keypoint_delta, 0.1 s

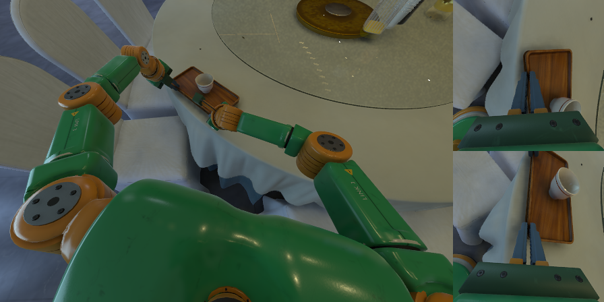R -52 455 369, -27 72 64, 63 -37 68, 5. L -213 455 517, 13 86 49, 60 -47 65, 5. Camera 488, 0 90 43, 100 0 0

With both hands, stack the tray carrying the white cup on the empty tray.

R501501499502496505495499498 L500500500497503497503498504
